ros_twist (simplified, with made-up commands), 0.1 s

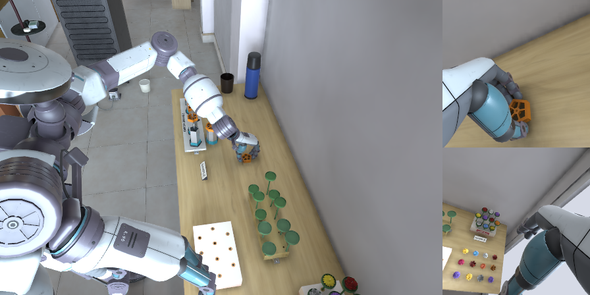R 406 -500 1446, 0 0 -100, 96 -27 0, 119, tips 21 -14 152, 30 130 154, 6 130 155. L 743 244 865, 0 0 -100, -95 -32 0, 44, tips 21 -23 153, 34 -88 155, 9 -88 154. Base. Camera 473 -688 1931, 10 68 -72, 99 -15 0

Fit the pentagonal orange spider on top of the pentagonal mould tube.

right_twist: {linear: {x: 0.000, y: 0.000, z: 0.000}, angular: {x: 0.00, y: 0.00, z: 0.00}}
right_gripper: {position: 0.119}
right_thumb: {thumb_x: 0.000, thumb_y: 0.000, thumb_z: 0.000}
right_index: {index_x: 0.000, index_y: 0.000, index_z: 0.000}
right_middle: {middle_x: 0.000, middle_y: 0.000, middle_z: 0.000}
left_twist: {linear: {x: -0.031, y: 0.015, z: 0.103}, angular: {x: 0.00, y: 0.00, z: 0.00}}
left_gripper: {position: 0.028}
left_thumb: {thumb_x: 0.000, thumb_y: 0.052, thumb_z: 0.001}
left_index: {index_x: 0.001, index_y: -0.034, index_z: 0.001}
left_middle: {middle_x: 0.000, middle_y: -0.027, middle_z: 0.001}
cmd_vel: {linear: {x: 0.000, y: 0.000}, angular: {z: 0.00}}
